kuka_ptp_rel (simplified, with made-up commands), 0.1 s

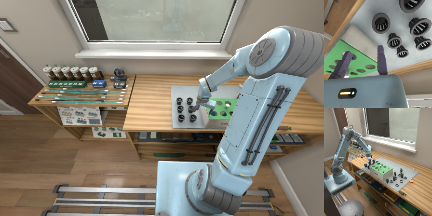R joints 21 27 21 122 -29 38 31, 478 -33 132, 2 -2 -100, 44 90 -1, 64. Torso joints 496. Base. Camera 16 187 698, 63 2 -78, 3 -100 0

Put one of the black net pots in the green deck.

PTP_REL {A1 -1.94, A2 1.12, A3 -0.10, A4 0.82, A5 -0.39, A6 -1.72, A7 1.34}
